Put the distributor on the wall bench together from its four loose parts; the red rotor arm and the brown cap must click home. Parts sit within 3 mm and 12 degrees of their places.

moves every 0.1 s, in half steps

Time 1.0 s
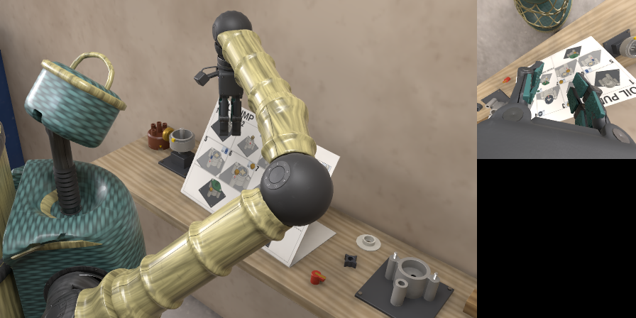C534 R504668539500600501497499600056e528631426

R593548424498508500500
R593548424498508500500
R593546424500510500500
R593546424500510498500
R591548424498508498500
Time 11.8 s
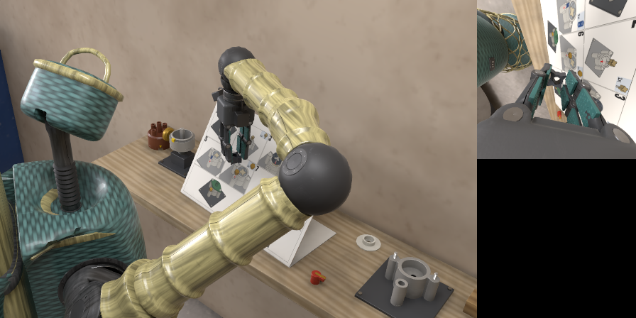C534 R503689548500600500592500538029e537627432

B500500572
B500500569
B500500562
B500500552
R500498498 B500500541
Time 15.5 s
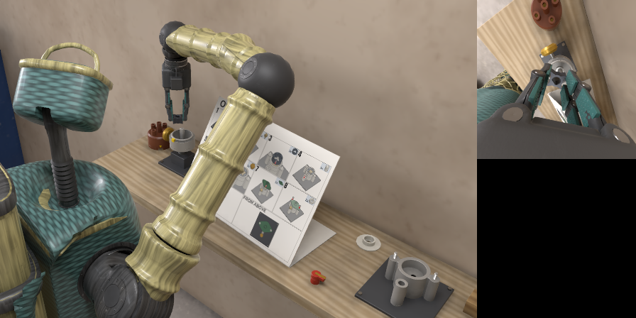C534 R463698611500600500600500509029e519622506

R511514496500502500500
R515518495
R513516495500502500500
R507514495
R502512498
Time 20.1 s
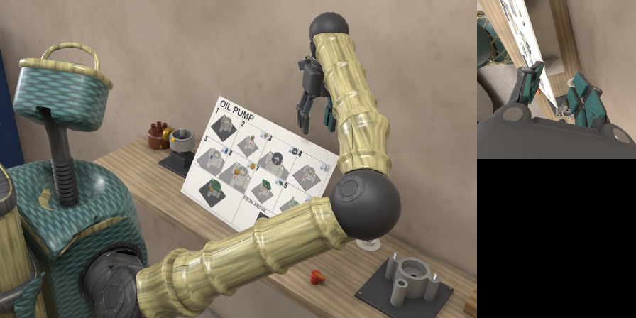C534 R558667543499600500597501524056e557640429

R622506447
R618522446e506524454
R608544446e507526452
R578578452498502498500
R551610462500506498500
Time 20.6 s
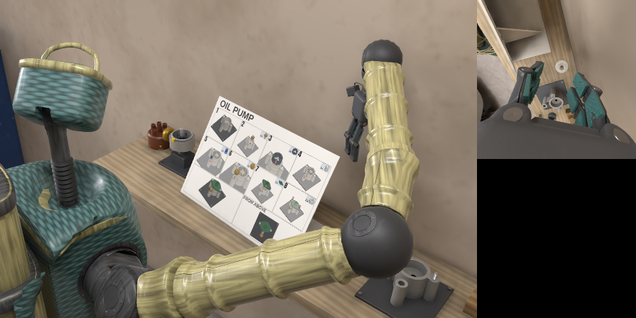C534 R584680529500600500597500523056e561649416

R535628471500508498500
R528628474500508498500
R525628481500508500500
R523628487500508500500
R520620492500506500500
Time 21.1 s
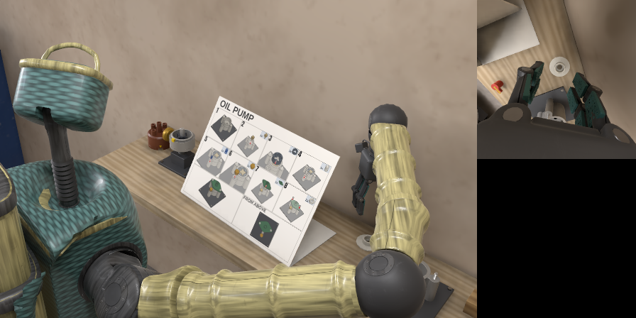C534 R592716523500600500599500516056e566664407

R517602496500504500500
R512576501
R508548502500502500500
R506522501
R502506502
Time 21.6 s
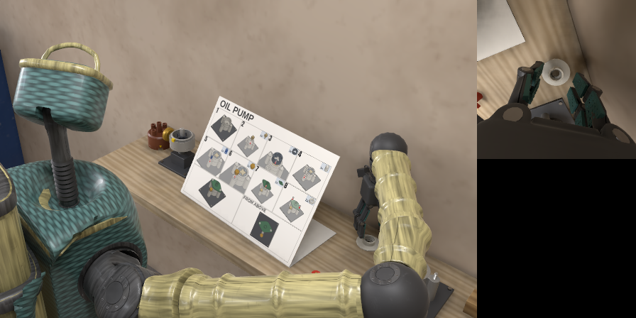C534 R595731523500600500599500514056e569670406

R500500502
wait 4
R498498502
hold
hold
hold
R498518500e505514497
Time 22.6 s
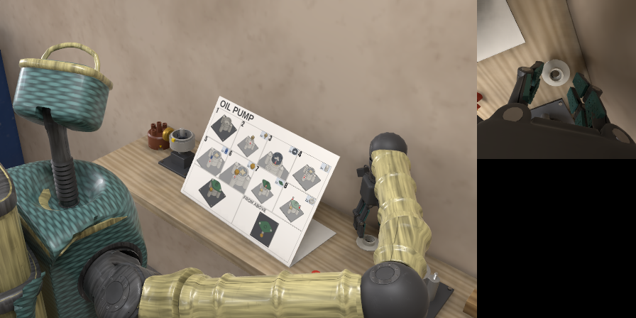C534 R595731523500600500599500514056e569670406

R497536497
R499540496
R498528498500500498460
R498514500500500498460
R500504502500500500460
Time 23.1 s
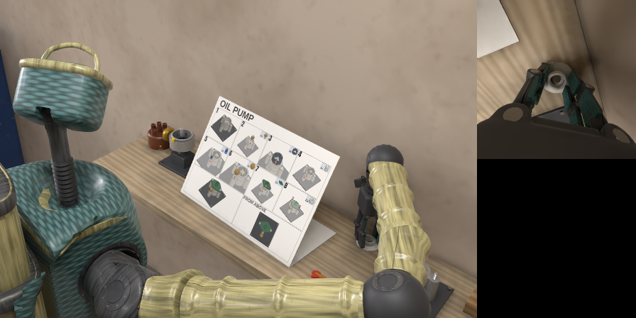C534 R594739523500600500599500514030e570673405

R500500500500500500462
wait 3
R500500502
hold
hold
R496478499500498500500
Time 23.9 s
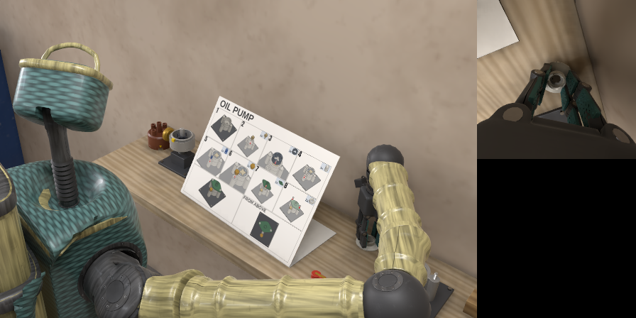C534 R594739523500600500599500514030e570673405

R492450498500496500500
R479420502500486498500
R469400510500474498500
R463388520500464500500
R462382533498460502500
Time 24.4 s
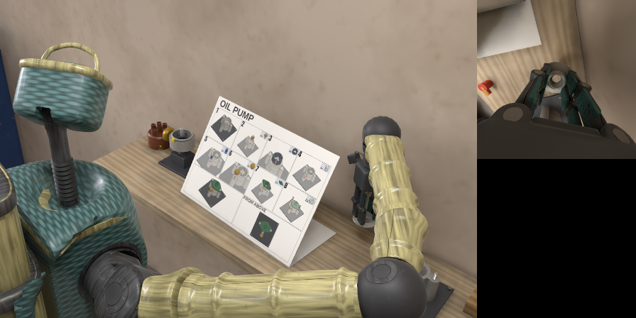C534 R589717525501600501595499532030e567666406

R458384542498456502500e492454545
R452390549500456500500
R442400557500458498500
R432408565500464498500
R425418569500472500500
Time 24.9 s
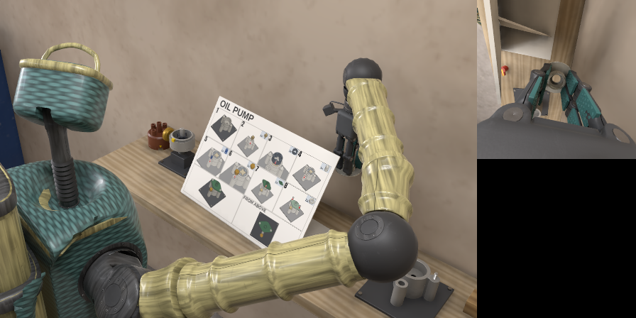C534 R575688539501600501575498566030e563652421

R423424571500480500500
R420430572500488500500
R415434571500494500500
R403446567500500500500
R394460561500504502500
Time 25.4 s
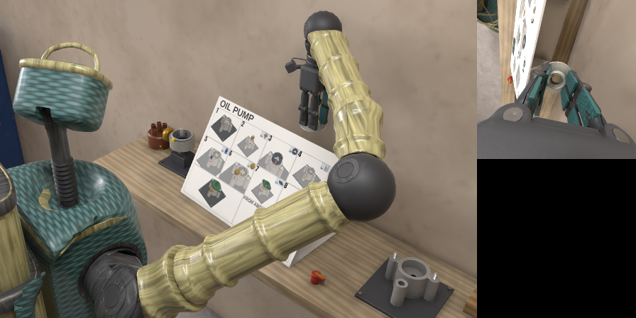C534 R552669558502600500568499573030e556637440

R386478553500506502500
R379490547500506502500
R376496542500508502500e468468552
R376500542500508502500
R378504543500508502500
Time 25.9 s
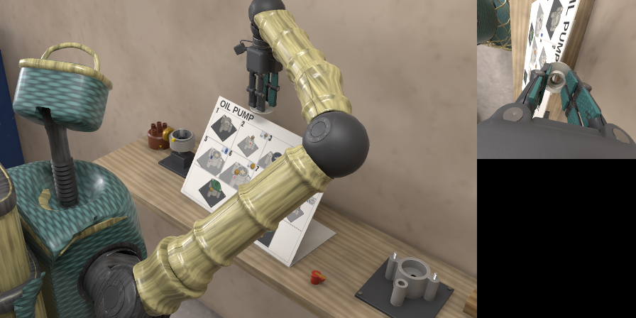C534 R519666571501600499573500568030e546626456

R378508543502508502500
R379516547502508500500
R386526553500508500500
R396540561500508502500
R408550566502508502500
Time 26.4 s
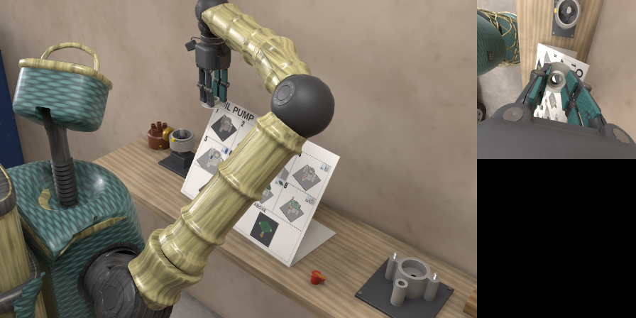C534 R488671585501600499578500563030e533618475

R417562570502508502500
R424572573502508500500
R439580572502506500500
R453580563502506502500
R468572550502506502500e479516559
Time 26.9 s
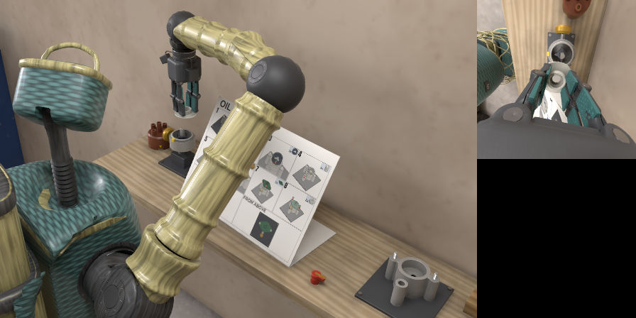C534 R469691604500600498582501558030e522620498

R479562538502504500500
R489546522
R495534511
R499518504
R500506500
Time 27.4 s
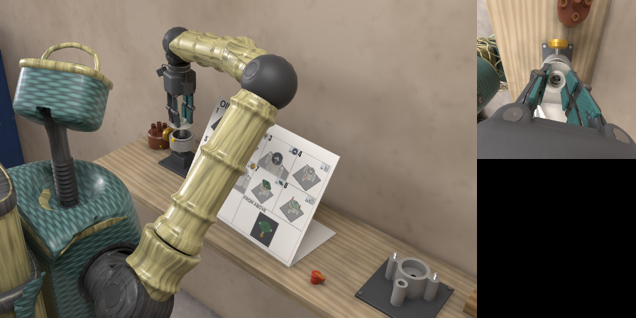C534 R466702610500600499583500556029e520623506

hold
hold
R500500500
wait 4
R500500500
hold
hold
R502502498
R504506499
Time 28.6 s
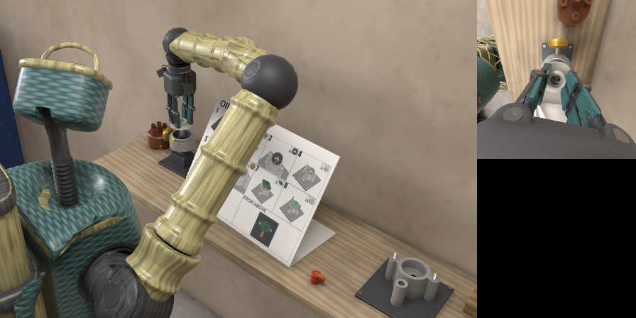C534 R466703610500600499583500556029e521623506

R504510499502500500500
R502512500
R500514500
R498518500
R498522500
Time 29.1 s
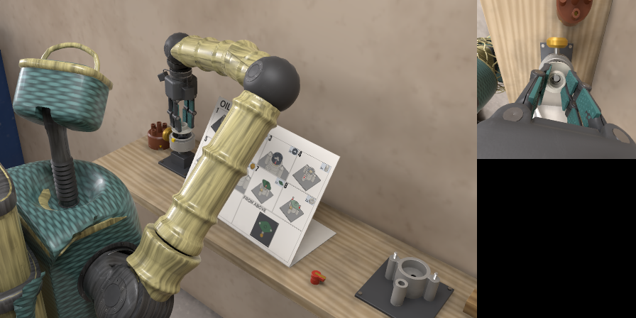C534 R466706610500600500583500556029e522624506

R500524500
R500518500
R500510500
hold
hold
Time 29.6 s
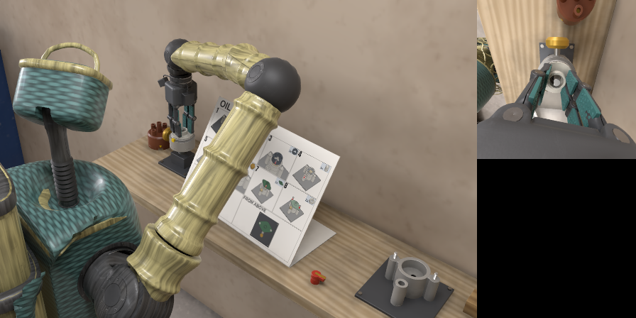C534 R466710610500600500583500556029e522625507

hold
R500500500500500500516
hold
hold
hold
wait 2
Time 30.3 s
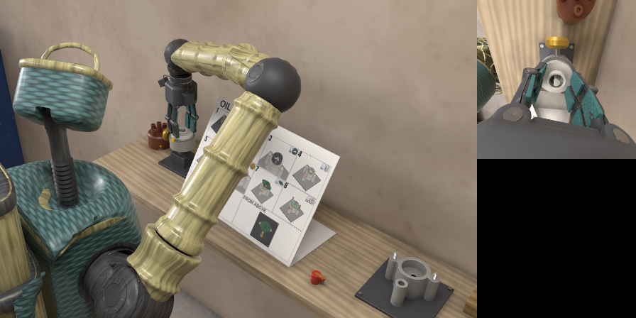C534 R466710610500600500583500556046e522625507

R500476498
R500452492
R498442461
R500446424e508466428
R509458395
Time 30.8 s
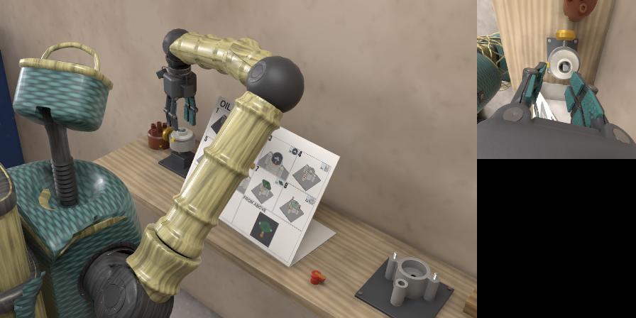C534 R467699601500600500583500556046e523620497

R518474381498498500500
R540494384498496500500
R561506391498494500500
R574514396498492500500
R578516398498492502500e559526390
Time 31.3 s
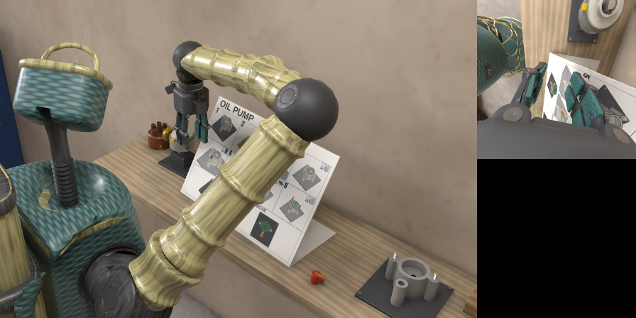C534 R479698571500600501580499560046e537620468

R579518401498492500500
R581518401498492500500
R581520403498492500500
R581522403498492500500
R581520401498492500500
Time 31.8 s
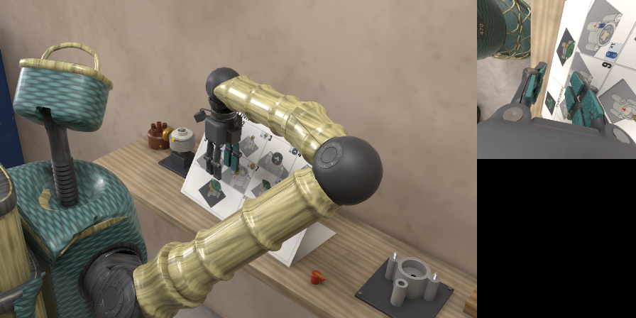C534 R500703544500600501575500566046e551632436

R581518401498492500500
R581520401498492498500
R581520403498492498500
R581520403496492499500
R581522401496492499500
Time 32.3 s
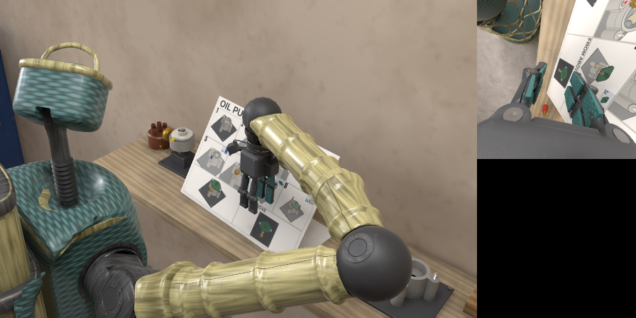C534 R521708517500600501570500571046e558652402

R583522404498492498500
R584522406498492498500
R582528416498494500500
R580536428498494500500
R572548444
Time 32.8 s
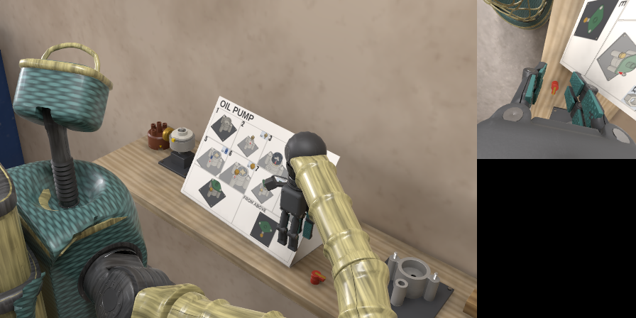C534 R543715493499600501565500576046e556679375

R562558461497498497500
R544554479497498497500
R526542492
R513524497
R504508499
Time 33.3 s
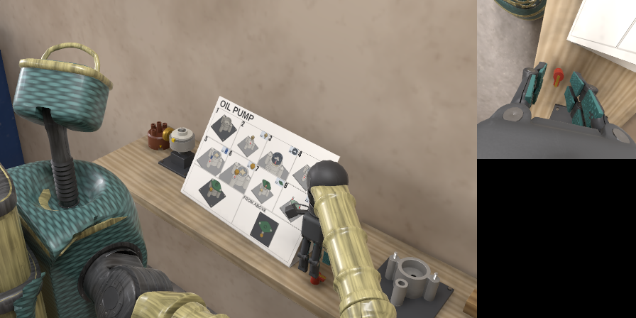C534 R554728487500600500564500577046e555690368

hold
R500500502
hold
hold
hold
R503520503502498500500
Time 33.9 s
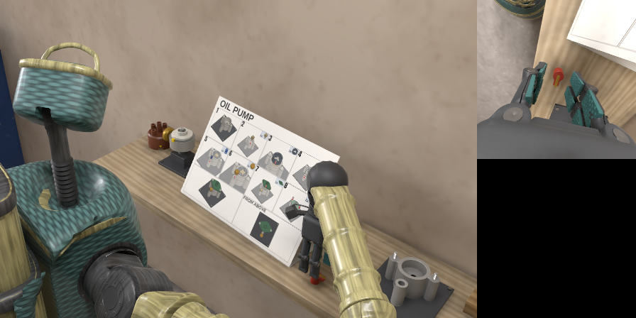C534 R554728487500600500564500577046e555690368

R509542504502494500500
R507544504
R502532502500498500460e504518499
R498516502500500500460
R498506500500500500460
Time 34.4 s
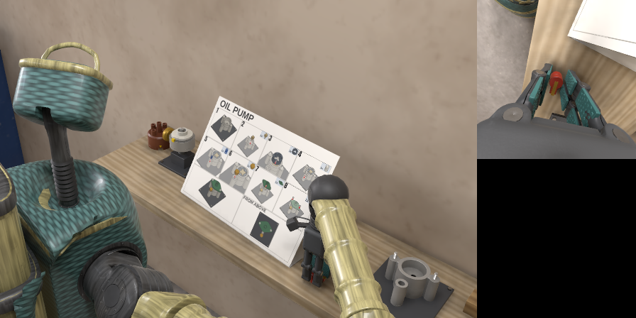C534 R555737487500600500562500578020e556694368

R500500500500500500473
hold
hold
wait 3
R496476501500502500500
R487450503500504500500
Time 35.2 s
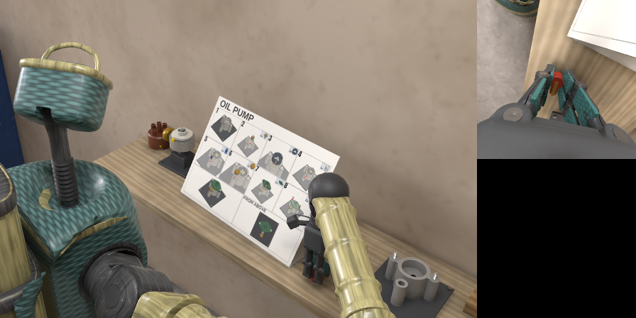C534 R555734487500600500563500578019e556693368

R461430510500510500500
R434426522500520500500
R417434549500528500500
R412446575500534502500
R414458592500538502500
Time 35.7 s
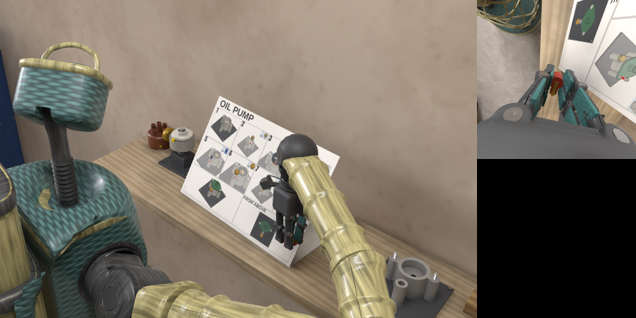C534 R536717500500600500579500561019e557674380

R417466598500540502500
R418470601502538502500e497392616
R420470603502538502500e490400619
R420470603502540502500e479402620
R419470605502540500500e469404622
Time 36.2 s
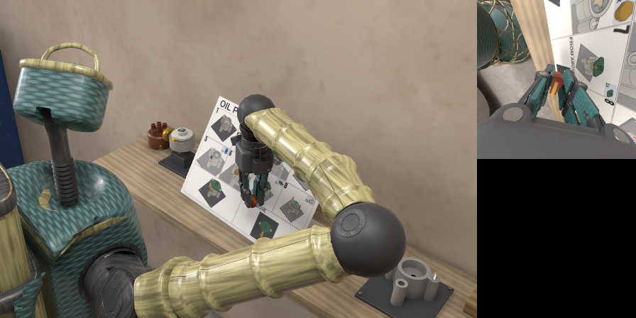C534 R514708527500600499596500528019e555643412

R417472605502538500500
R420472603502538502500
R421470605502540500500
R421470605502540500500
R419470605502540500500
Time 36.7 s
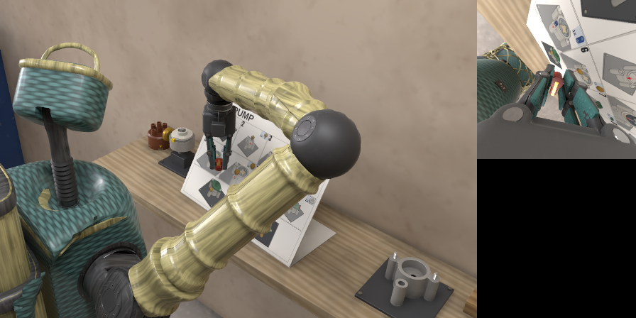C534 R493700555500600499600500492019e541621444

R422472603502538500500
R423472606504538501500e449474610
R427472609502540500500e459488612
R436478611502540502500
R440484614502538502500e447494609
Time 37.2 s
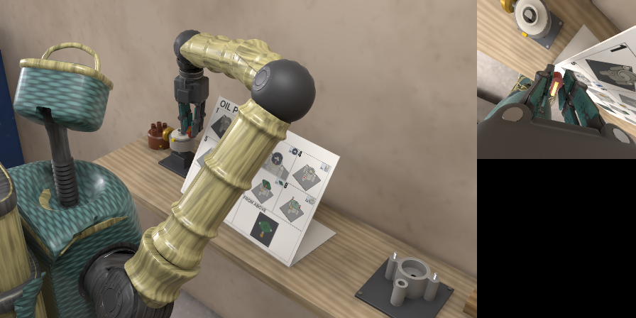C534 R474693584500600499590500456019e524612475

R449496612502534500500e462512608
R462508604502532500500e462514598
R475522587502526500500
R481530566502520498500
R490534543502512500500
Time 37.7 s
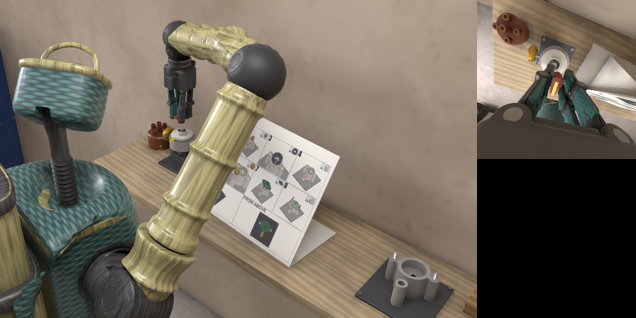C534 R466697607500600499577499436019e513614499

R497530524502506500500
R500518510
R500506502
hold
R502500500
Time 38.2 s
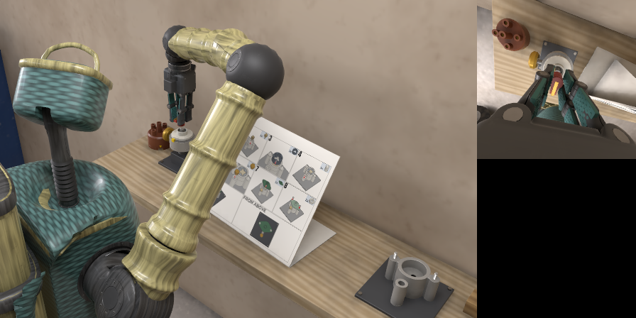C534 R466700609500600500576500435019e513616502

hold
hold
hold
R502506502
R503510503
R503512503
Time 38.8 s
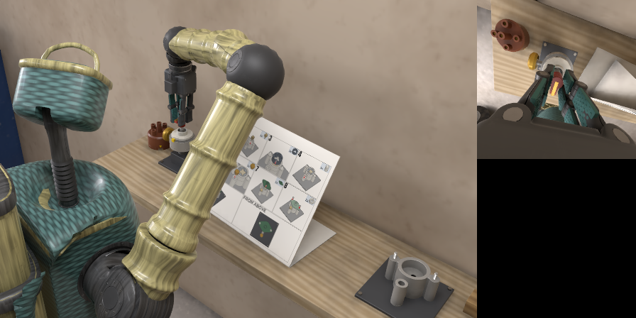C534 R466702610500600500576500435019e513616503

R502512500
R500516500
R498518500
R498518500
R500522502
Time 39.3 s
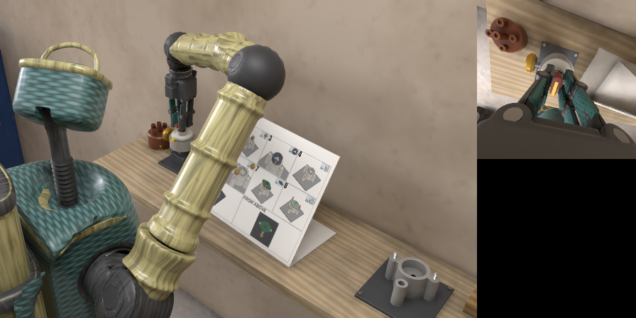C534 R466706610500600500576500435019e514617504

R500518500
R500518500
R500524500
R500530500500500500500
R500532502
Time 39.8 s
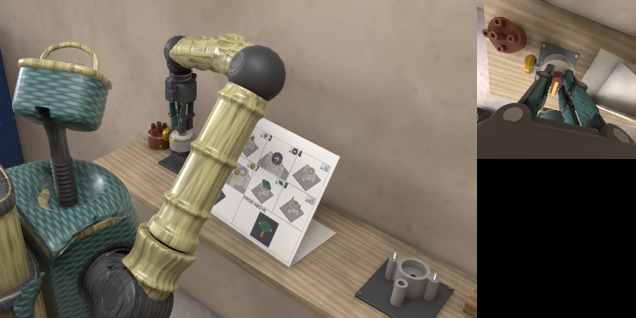C534 R466708610500600501576500435019e514617504

hold
hold
R500518502
R500508502
R500502502
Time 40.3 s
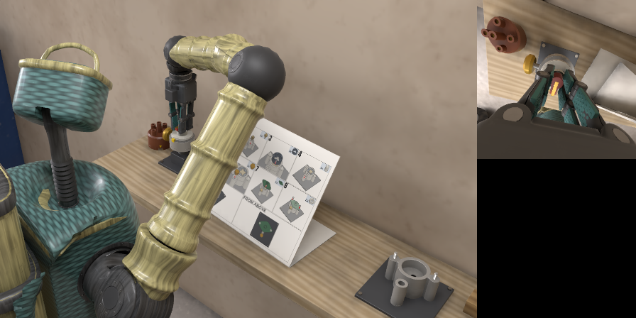C534 R466708610500600500576500435019e514618504

R500496502
hold
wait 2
R500496502500500500517
hold
hold
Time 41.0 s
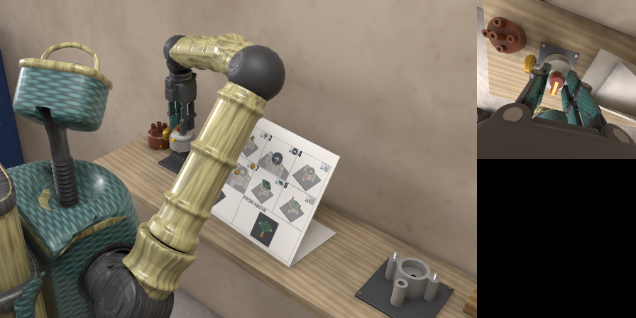C534 R466707610501600500576500435037e513617504

hold
hold
hold
R500476500
R497456503500496500540
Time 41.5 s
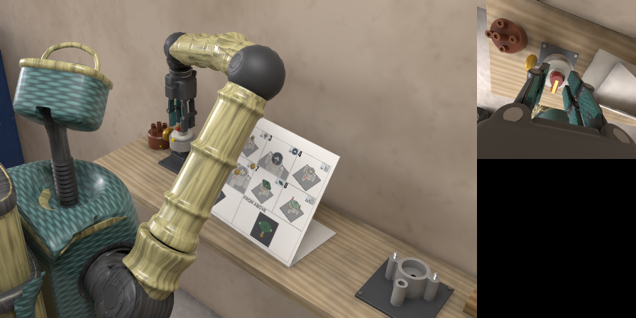C534 R466704610500600500576500435036e513617504

R480454524500478500540
R462470551500458500540
R449490571498444500500
R445508574498440500500
R445526572500440500500e475552585
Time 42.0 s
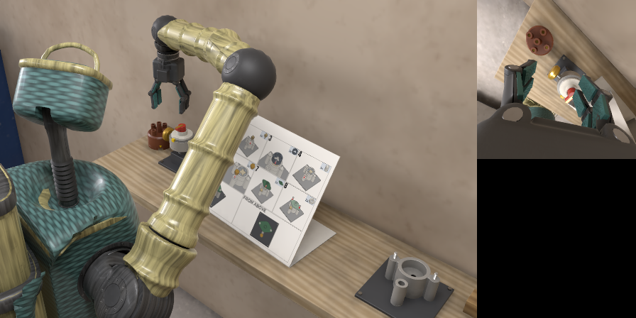C534 R455700625500600499597499474077e510625518

R448538568500442500500e474554578
R452546561502448502500e480554571
R462554551502458502500
R474552533502472500500
R484540519502482500500
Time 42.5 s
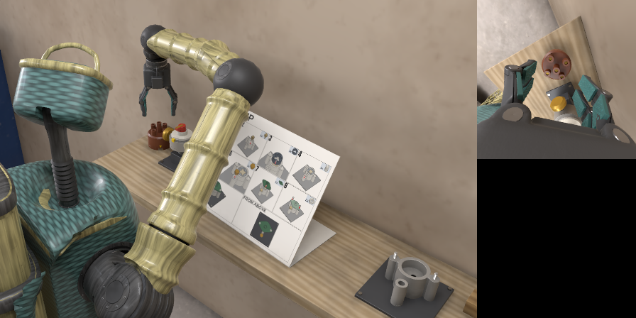C534 R445712639500600499599500512077e505638536

R492522510
R497508503500498500500
R498502500
hold
hold
R500520498502498500500
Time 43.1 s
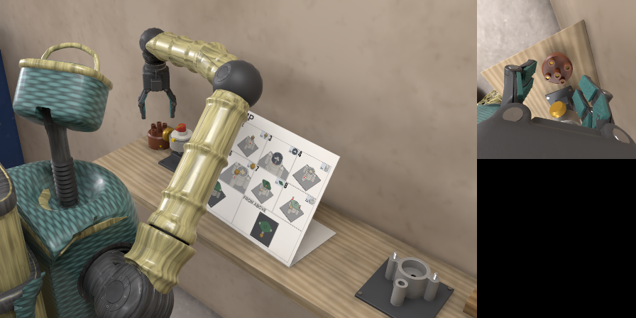C534 R445714640500600499599500515077e505640538

R503540497502496500500
R503552497
R500554498
R500542500
R500528500500500500460
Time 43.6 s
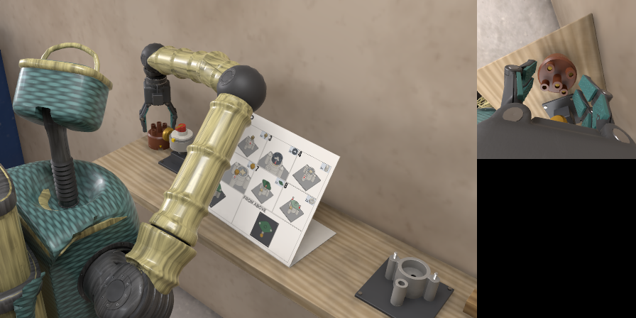C534 R445727639500600500599500516077e507644540

R500514498500500500460
R500504500500500500460
R500500500500500500460
R500502500500500500490
R500500500500500500490
R500500500500500500490
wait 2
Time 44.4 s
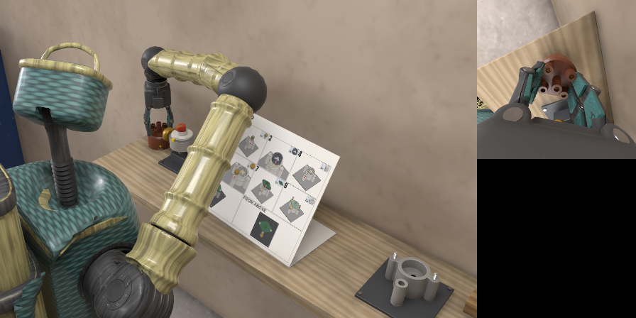C534 R445728639500600500599500517052e508645540

R500478500
R500450500500504500500
R504418499502516500500
R509396496502530500500e481450467
R520384486500542500500e479438454
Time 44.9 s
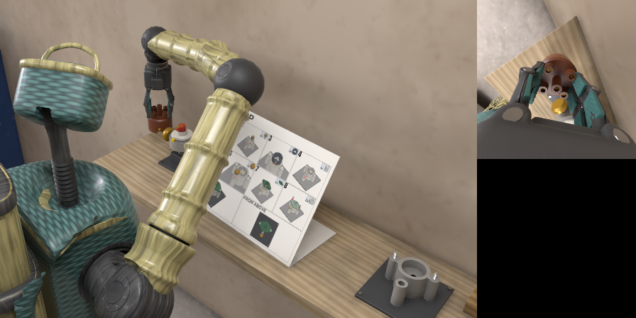C534 R446709639500600501600500500052e506638535

R527384471500552500500
R543400446500556500500
R554422422498554502500
R556438412498552502500
R553452418496548499500
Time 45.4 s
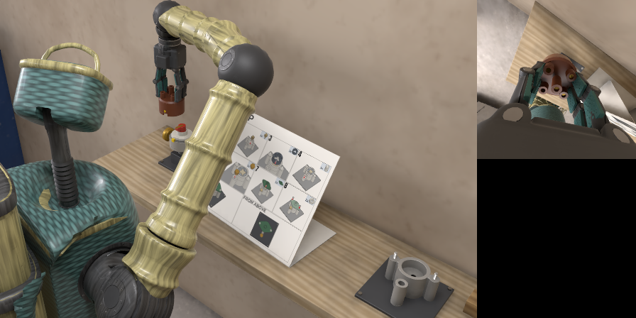C534 R459686621499600501588501452052e508620513

R542478431496540499500
R534502446498530500500e511472443
R522518464498518500500
R513522480498510500500
R504518493
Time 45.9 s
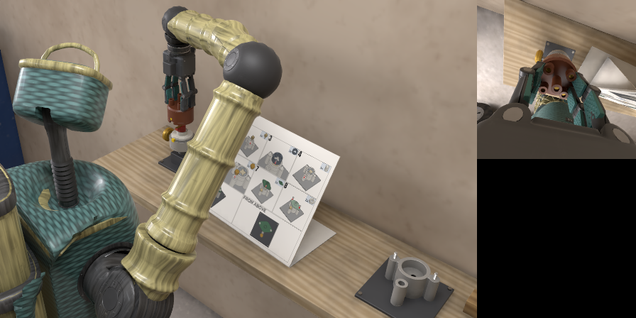C534 R466688610499600500576500435052e511614500

R500508498500502500500
R500500500
R500500500
hold
hold
hold
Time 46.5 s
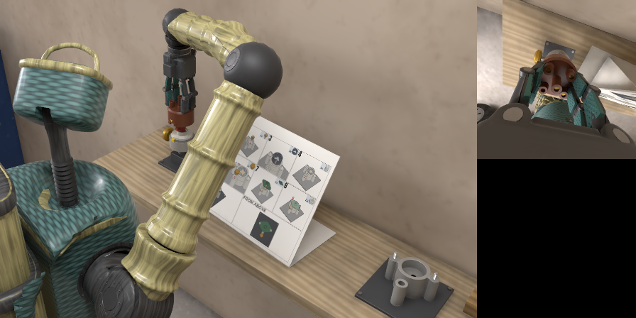C534 R466689610499600500575500434052e512614500

R502506500
R504512501502498498500
R502524500
R500532498
R500536500
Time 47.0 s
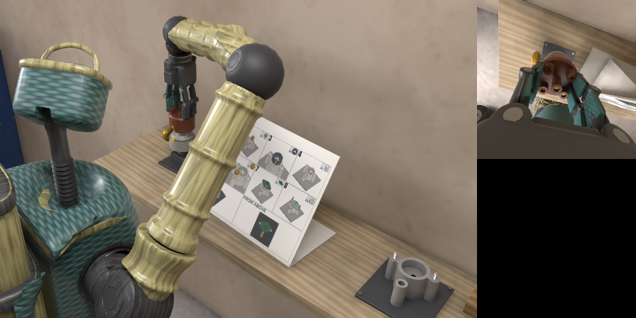C534 R466695610500600501576500435052e513615500

R500532500
R498526498
R498518500
R500514500
R500514500
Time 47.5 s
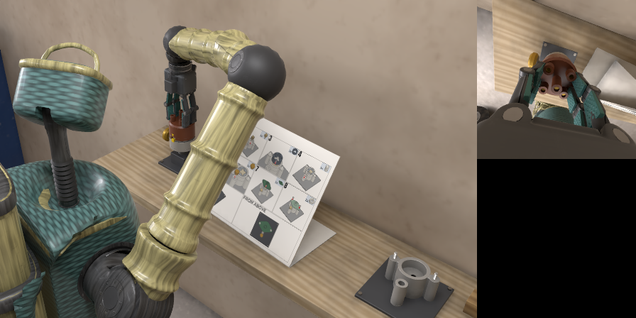C534 R466701609500600500576500435052e514616502

R500514500
R500518500500500500500
R500524500
R500528500
R500530500
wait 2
R500518500
